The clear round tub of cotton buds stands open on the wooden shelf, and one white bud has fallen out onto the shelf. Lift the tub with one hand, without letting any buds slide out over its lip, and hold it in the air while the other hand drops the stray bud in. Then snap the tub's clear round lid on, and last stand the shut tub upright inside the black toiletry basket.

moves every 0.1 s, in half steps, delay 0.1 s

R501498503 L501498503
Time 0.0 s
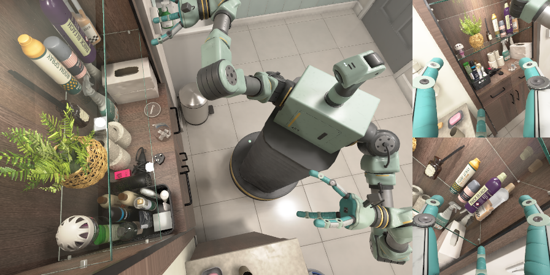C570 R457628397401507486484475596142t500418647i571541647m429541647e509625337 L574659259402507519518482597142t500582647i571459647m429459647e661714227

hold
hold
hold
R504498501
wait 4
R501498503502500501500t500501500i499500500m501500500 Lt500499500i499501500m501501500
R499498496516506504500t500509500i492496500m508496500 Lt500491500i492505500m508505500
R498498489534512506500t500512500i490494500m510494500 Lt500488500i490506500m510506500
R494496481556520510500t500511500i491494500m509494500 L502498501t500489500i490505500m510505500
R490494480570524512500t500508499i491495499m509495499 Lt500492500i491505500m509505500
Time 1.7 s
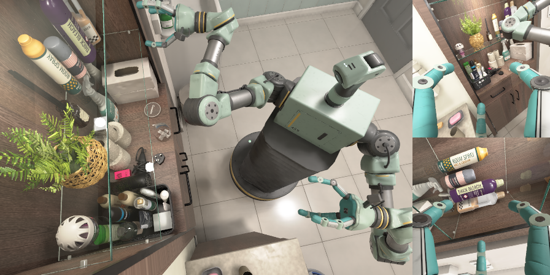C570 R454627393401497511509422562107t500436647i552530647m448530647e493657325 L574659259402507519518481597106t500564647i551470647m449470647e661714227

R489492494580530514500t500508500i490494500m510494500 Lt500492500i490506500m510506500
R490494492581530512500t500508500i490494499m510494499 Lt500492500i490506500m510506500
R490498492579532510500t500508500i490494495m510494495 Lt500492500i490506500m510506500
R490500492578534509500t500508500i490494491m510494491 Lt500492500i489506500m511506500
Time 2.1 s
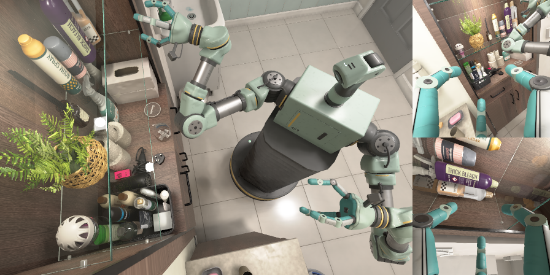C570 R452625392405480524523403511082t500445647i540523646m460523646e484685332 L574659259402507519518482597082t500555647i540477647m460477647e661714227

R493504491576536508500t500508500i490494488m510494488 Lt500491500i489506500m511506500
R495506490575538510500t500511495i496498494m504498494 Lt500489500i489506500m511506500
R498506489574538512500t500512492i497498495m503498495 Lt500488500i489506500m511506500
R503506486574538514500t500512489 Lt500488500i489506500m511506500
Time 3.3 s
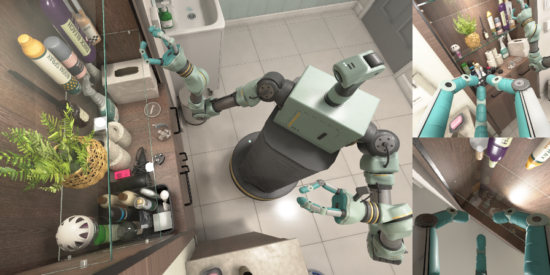C570 R457631380444418511494491401048t500468634i528516633m472516633e499749388 L569663264403509523522491597015t500520645i512493645m488493645e656715227

R531542468571542526500 L471522534478508501500t500499501i502499501m498499501
R531544468569542527500 L469522533478510501500t500494498i491505496m509505496
R529548468568542529500 L467524533480510501500t500506504i509494505m491494505
R527548467570542530500 L468522531480510501500i507496504m493496504
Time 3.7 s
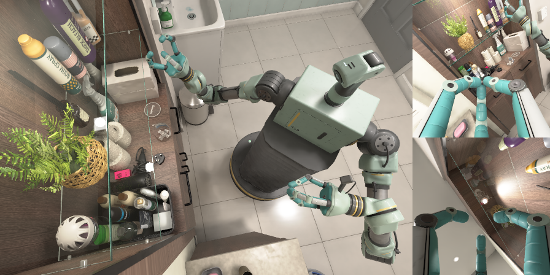C570 R462640373458411485465532412049t500467633i528516633m472516633e512754407 L563667270405512527528505596003t500513644i507496642m493496642e651716227

R526550469571542532500 L472520530482508502500
R524550470571538534500 L475518529483508500500
R521552471570536536500 L480516525485508501500
R519552471568532535500 L482514521487506502500
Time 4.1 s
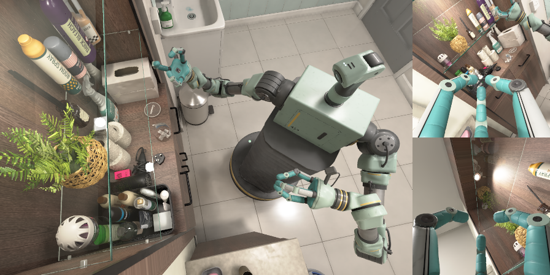C570 R466650366467417454436555446049t500467633i528516633m472516633e521755418 L557672276406515531533516593018t500517646i515492647m485492647e646716228

R515546476559526532500 L488510515491504501500
R511534481546518527500 L492506510
R508518490526510516500 L499500504497502501500
hold
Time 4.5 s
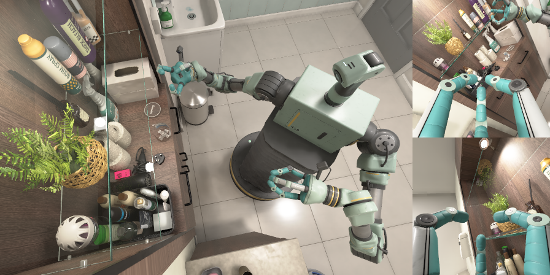C570 R469659361473432432419555478049t500467633i528516633m472516633e523753423 L554674279407516533535521591018t500517646i515492647m485492647e644716228

R504498499 L504498501
hold
hold
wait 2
R506494500 L506496502
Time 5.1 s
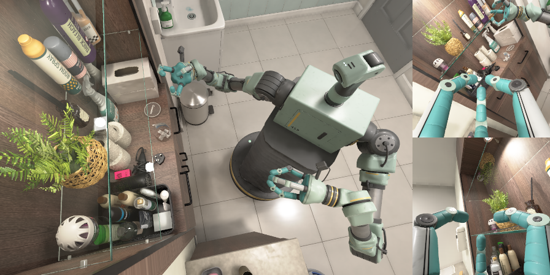C570 R469659361473433431419554480049t500467633i528516633m472516633e524753423 L554674279407516533536521591018t500517646i515492647m485492647e644716228

L508494503
hold
R506496502
hold
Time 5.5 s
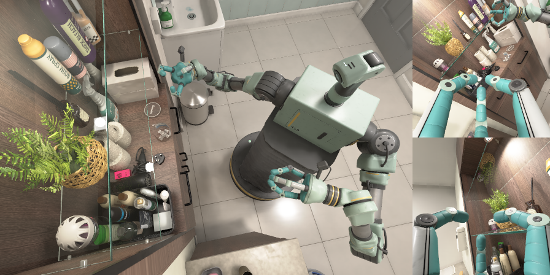C570 R469659361473433431419554480049t500467633i528516633m472516633e524753424 L554673279407516533536521591018t500517646i515492647m485492647e644716228

hold
R503508499516506508500 L501500503
R503518497533512516500 L498502506498500499500
R505530498550516527500 L491506512494502500500
R505538498561518533500 L488508517491504501500e479506505
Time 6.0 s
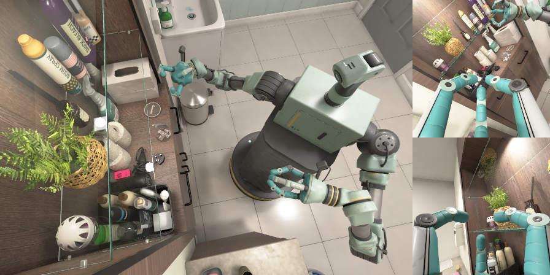C570 R469662360473441424415551491049t500467633i528516633m472516633e524749428 L554674279407516533536522591018t500517646i515492647m485492647e643715228

R503544497569516538500 L482512519489506502500
R503546499570514540500 L479516524486508503500
R500546500570510542500 L473520528482510502500
R497544501568504542500 L469522532480510503500
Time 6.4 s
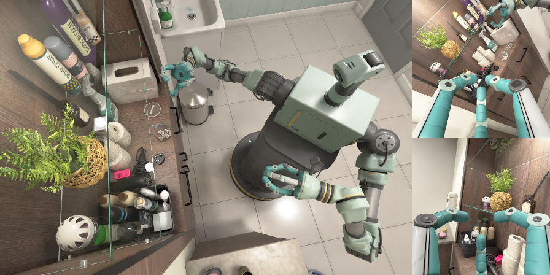C570 R469671359475473407405527518049t500467633i528516633m472516633e524739438 L550677284408518536540530587018t500517646i515492647m485492647e638717229

R493546502567500543500 L466524535479512505500
R486548503567494545500 L463528538477512504500
R484550503566490547500 L458530540477514504500
R482550502564484547500 L457530542475514506500
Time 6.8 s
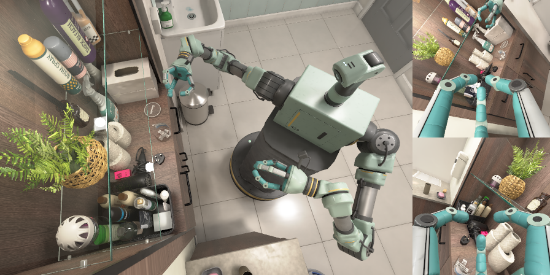C570 R468681360478504403403494522049t500467633i528516633m472516633e521730442 L543682289410520539544541580018t500517646i515492647m485492647e634717230

R482550502561480548500 L457532544474516508500
R482552504560476547500 L456532546472516507500
R483552505560474547500 L453532547474516508500
R483554505560470547500 L453532547474516508500e450500520
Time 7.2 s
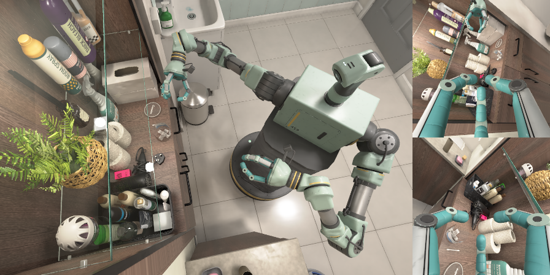C570 R463693360484541410410456496049t500467633i528516633m472516633e513717443 L533689299414524545550557565018t500517646i515492647m485492647e623716234

R485556505558468546500 L453534547474518508500e452502521
R487558506558466546500 L456532546474518508500e452498521
R488558509556464546500 L456532546473518509500
R487558512556462544500 L457530544475516510500
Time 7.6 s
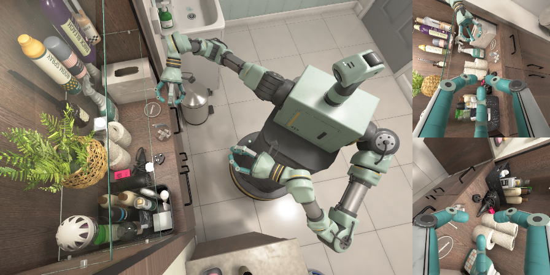C570 R460706362484567428432440459049t500467633i528516633m472516633e507711441 L524696308418528550554569548018t500517646i515492647m485492647e615716237

R484558515555460541500 L459530543476516508500
R479560518555458541500 L462528541478516509500
R474560518557456537500 L463526538480516508500
R470560519555454535500 L466524535482514508500
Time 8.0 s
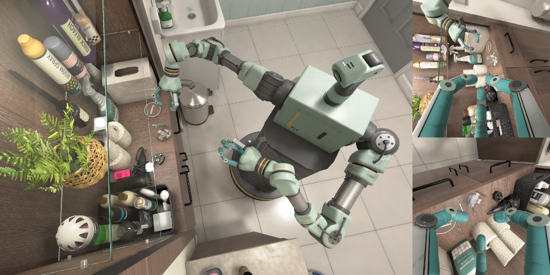C570 R456718365480585451464447423049t500467633i528516633m472516633e504707439 L516702316422532554553579530018t500517646i515492647m485492647e607714241

R463564514555450530500 L470520530483512507500
R459568508553446525500 L475518529485510507500
R454568498546448519500 L479514524487508506500
R455566490540452514500 L484512520490508505500
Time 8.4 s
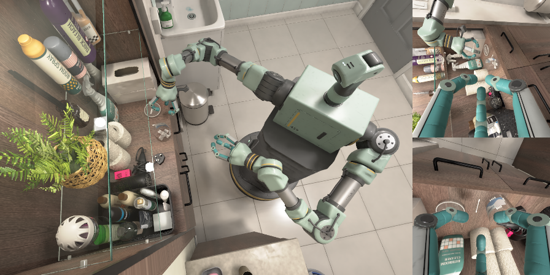C570 R448731368475594476501475403049t500467633i528516633m472516633e498704435 L510707322425534557552584518018t500517646i515492647m485492647e602712244

R459558483530460511500 L489506513492506504500
R467546484521468507500 L495504509
R479528488511480506500
R489514494505490504500
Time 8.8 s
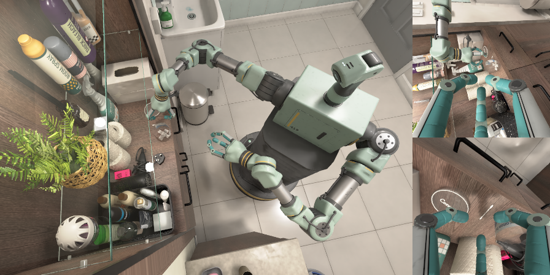C570 R440743366475596487527494404049t500467633i528516633m472516633e494701430 L507709324426535558550586512018t500517646i515492647m485492647e600711246

R497504497
hold
hold
L502498501
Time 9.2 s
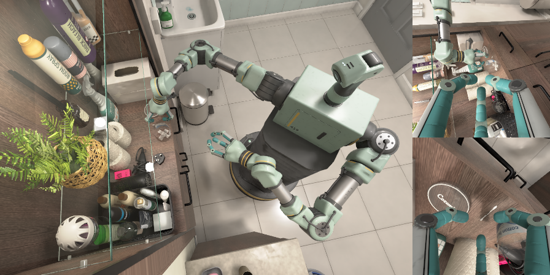C570 R438744365474596488529496404049t500467633i528516633m472516633e493701430 L507709324426535558550585512018t500517646i515492647m485492647e600711246

hold
R506506496503500492500t500505499i496498499m504498499
R511522487507500479500
R514536479513500471500
R513540477513500471500t500503500i496498500m504498500
R510536484510500478500t500505500i496498500m504498500
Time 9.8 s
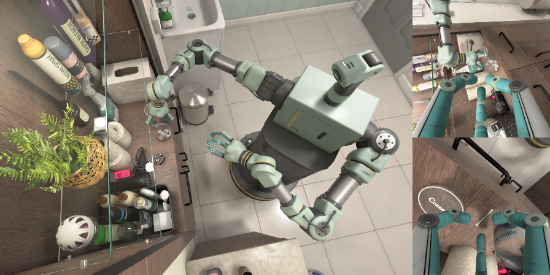C570 R440749363487599493529497404040t500472632i525514632m475514632e488693423 L507709324426535558550585512018t500517646i515492647m485492647e600711246

R507528492507500488500i496498500m504498500
R504516499t500505498i494497497m506497497
Rt500501500i498499500m502499500
Rt500502498i494497498m506497497
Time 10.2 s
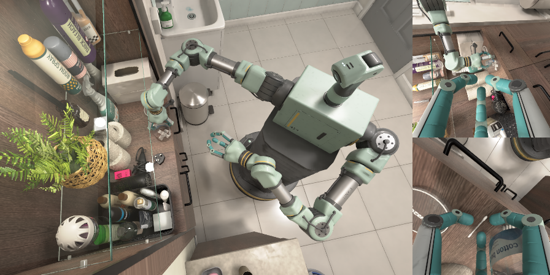C570 R441755361495600497529499404029t500478632i519511631m481511631e486690420 L507709324426535558550586512018t500517646i515492647m485492647e600711246

Rt500506497i490494495m510494495
Rt500508496i489493493m512493493
Rt500497502i505502503m495502503
Rt500494504
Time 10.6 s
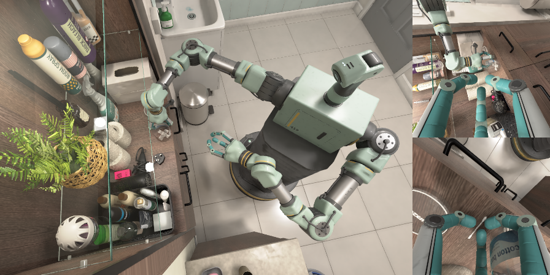C570 R441755361495600497529499404013t500483629i511507627m489507627e486690420 L507709324426535558550585512018t500517646i515492647m485492647e600711246

hold
Ri505503503
Rt500497502i504503502
hold
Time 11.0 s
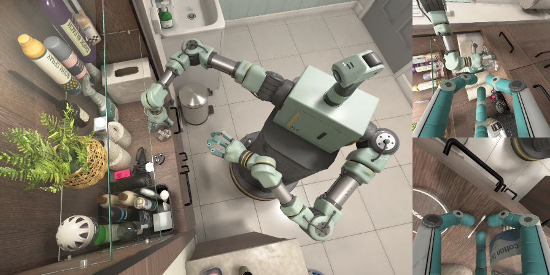C570 R441755361494600497529499404029t500477632i519511632m480511632e486690420 L507709324426535558550586512018t500517646i515492647m485492647e600711246

Ri504503502
Rt500505501i498499502m504498500
Ri497498501
R504498501t500505500m504498500
Rt500504500i496498500m504498500
Rt500503500i496498500m504498500
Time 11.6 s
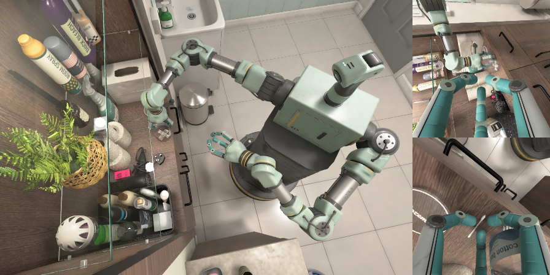C570 R441754361495600497529499404021t500482633i516510632m484509632e486690420 L507709324426535558550586512018t500517646i515492647m485492647e600711246

Rt500503500i496498501m504498500
Rt500504500i497498501m504498500
Ri497498501m504498500
Rt500504500i496497500m504497500
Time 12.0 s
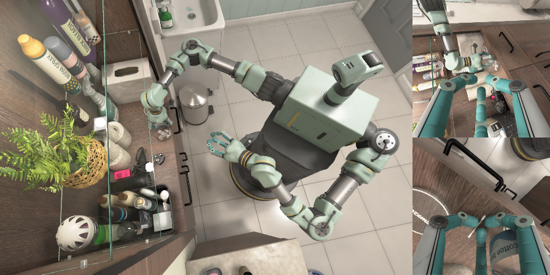C570 R441754361495600497529499404011t500487632i512507632m488507633e486690420 L507709324426535558550586512018t500517646i515492647m485492647e600711246

Rt500504500i496497500m504497500
Rt500504500i496497500m504497500
Rt500499501i496498501m505498500
Rt500499500i496497500m505497499
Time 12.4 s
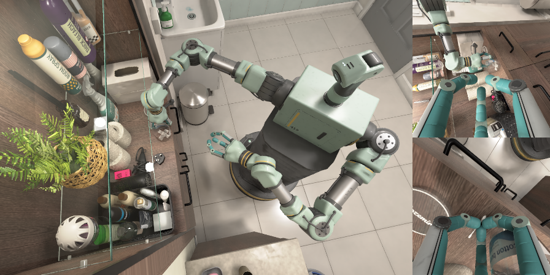C570 R441754361494600497529499404004t500490633i508505633m492505633e486690420 L507709324426535558550586512018t500517646i515492647m485492647e600711246

R503498503t500501500i498498500m502498499
Rt500504498i498498497m503498497
R503498503t500505497i496498496m505497495
hold
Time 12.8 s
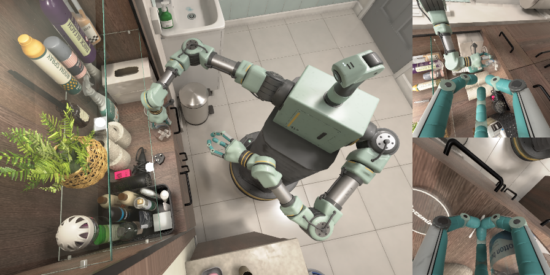C570 R441754361495600497529499404002t500489633i507504633m494504634e486690420 L507709324426535558550585512018t500517646i515492647m485492647e600711246

hold
Rm504496496
hold
hold
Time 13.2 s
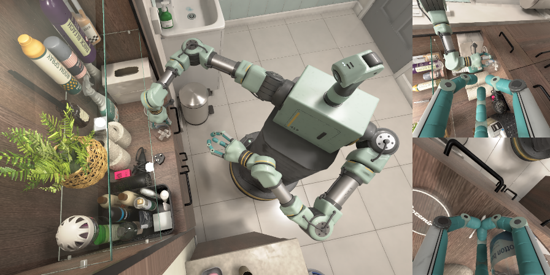C570 R441754361495600497528499404001t500490632i506505632m494505633e486690420 L507709324426535558550585512018t500517646i515492647m485492647e600711246

R502484501
R499474504
R497466508
R496468511
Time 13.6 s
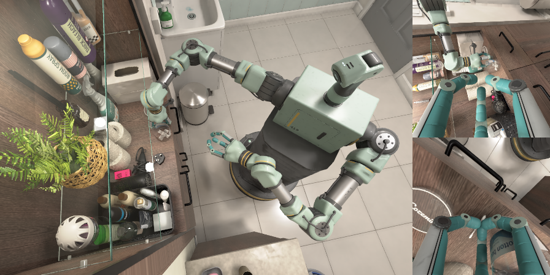C570 R441753362495600497528499404001t500490632i506505632m494505633e486690420 L507709324426535558550585512018t500517646i515492647m485492647e600711246

R498476510
R500486506
R501492503
hold
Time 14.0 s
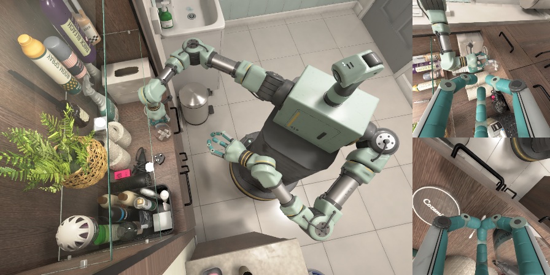C570 R440749363495600497528499404001t500490632i506505632m494505633e486691421 L507709324426535558550586512018t500517646i515492647m485492647e600711246

hold
hold
R506480513495484513500
R506464525489468526500 L502496501498502499500
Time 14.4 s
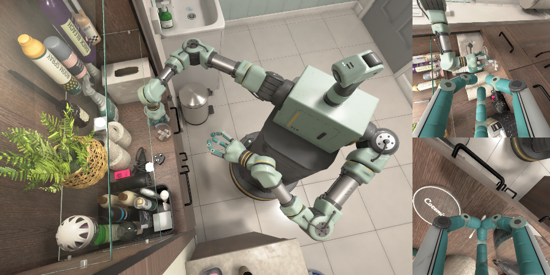C570 R440748364493600496531499405001t500490632i506505632m494505633e487692422 L507709324426535558550585512018t500517646i515492647m485492647e600711246

R507454534485456535500
R506452536486456538500 L501496503496502501500
R507452534490456539500 L502498501
R506454532492456540500 L501498498496502499500
